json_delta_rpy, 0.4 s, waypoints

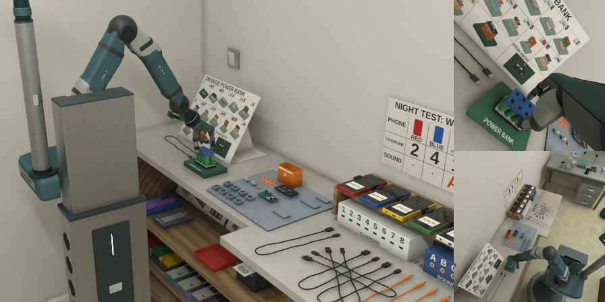R 53 -494 88, -6 0 -100, 4 -100 0, 30, tips 15 16 124, 15 77 125, 6 44 69. Base. Camera -1787 622 960, 77 -51 -38, -55 -83 0

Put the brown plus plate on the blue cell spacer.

{"arm": {"position": {"x": 0.2, "y": 0.5, "z": 29.6}, "rotation": {"roll": -0.1, "pitch": 0.2, "yaw": -0.1}, "thumb": {"thumb_x": 0.1, "thumb_y": 0.0, "thumb_z": 0.0}, "index": {"index_x": 0.2, "index_y": -0.5, "index_z": -0.2}, "middle": {"middle_x": 0.0, "middle_y": -0.6, "middle_z": 4.5}}}
